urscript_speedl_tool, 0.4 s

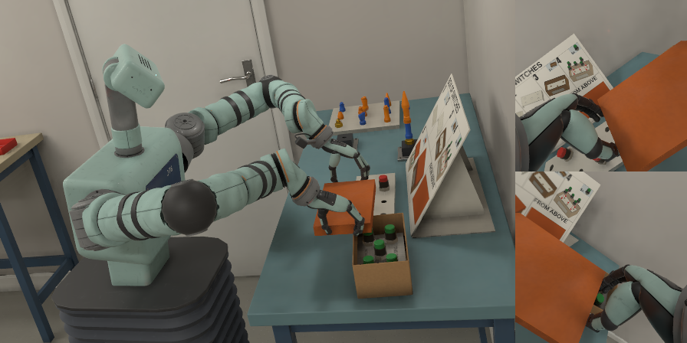R 48 688 1205, 6 98 20, 96 0 -29, 46, tips 10 11 104, 16 70 105, 4 70 105. L 94 688 1428, -3 98 -21, -99 -1 13, 50, tips 13 -8 105, 18 -71 105, 4 -70 105. Base. Camera 823, -8 39 92, 98 19 0

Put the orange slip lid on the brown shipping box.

speedl(in_tool([-0.097, 0.178, -0.016, 0.02, -0.01, -0.07]), a=5) # right
rq_move(102) # right
set_thumb([0.000, 0.000, 0.000]) # right
set_index([0.000, 0.000, 0.000]) # right
set_middle([0.000, 0.000, 0.000]) # right
speedl(in_tool([0.120, -0.144, 0.028, 0.02, -0.02, -0.07]), a=5) # left
rq_move(98) # left
set_thumb([0.000, 0.000, 0.000]) # left
set_index([0.000, 0.000, 0.000]) # left
set_middle([0.000, 0.000, 0.000]) # left
set_base([0.000, 0.000, 0.000])
